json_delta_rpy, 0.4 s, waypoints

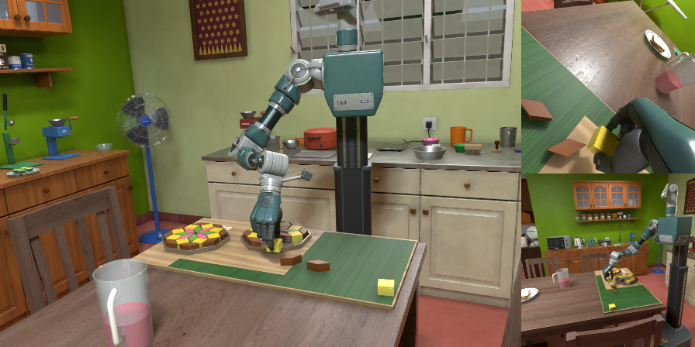R 540 -181 837, -14 1 -99, 99 -7 -14, 20, tips 15 22 124, 15 70 125, 7 44 71, -10 40 63, -22 39 57. Base. Camera 1658 109 1302, -94 -27 -22, -26 96 -6

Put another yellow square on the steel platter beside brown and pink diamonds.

{"arm": {"position": {"x": -87.7, "y": -37.7, "z": -0.3}, "rotation": {"roll": 0.3, "pitch": 7.9, "yaw": 24.3}, "grip": 0.16, "thumb": {"thumb_x": 0.1, "thumb_y": 2.6, "thumb_z": -0.4}, "index": {"index_x": 0.2, "index_y": -3.2, "index_z": -0.8}, "middle": {"middle_x": -0.1, "middle_y": 0.0, "middle_z": 0.5}, "ring": {"ring_x": -0.1, "ring_y": 0.0, "ring_z": -0.2}, "little": {"little_x": 0.2, "little_y": 0.0, "little_z": 0.0}}, "base": {"forward": 0.0, "left": 0.2, "turn_left": 0.0}}
